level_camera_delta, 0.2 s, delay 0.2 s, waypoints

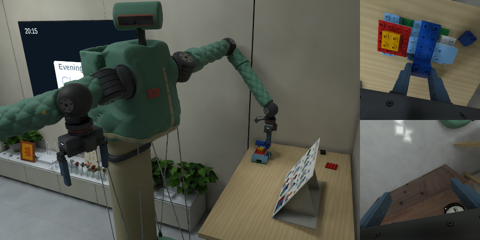R -275 432 760, 0 100 0, 65 0 76, 110. L 533 846 1809, 0 100 0, 45 0 89, 30. Base. Camera 970, -1 35 94, 100 4 0

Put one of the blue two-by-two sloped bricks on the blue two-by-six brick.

R501500500500500500500 L500502498500500500490 B500500500
